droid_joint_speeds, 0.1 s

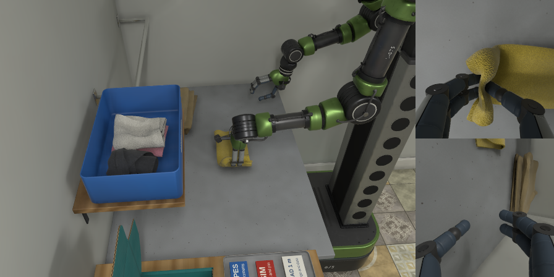R joints -8 -37 113 -1 -67 7, 337 -201 87, 76 1 -64, 64 1 76, 43, tips 0 -31 146, 12 30 147, -12 30 147. L joints 1 -1 85 41 -82 83, 467 151 53, 8 -1 -100, 0 -100 1, 3, tips 0 9 142, 12 -12 145, -12 -11 145. Torso joints 722. Base. Camera 574 1041 1001, -1 -73 -68, -100 4 -3

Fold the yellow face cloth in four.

[0.00, 0.00, 0.00, 0.00, 0.00, 0.00, 0.65, 0.000, 0.000, 0.000, 0.000, 0.000, 0.000, 0.000, 0.000, 0.000, -0.38, -0.06, 0.17, -0.32, 0.22, 0.34, 1.00, 0.000, 0.000, 0.000, 0.000, 0.013, -0.004, 0.000, 0.000, 0.000, 0.000, 0.000, 0.000, 0.00]
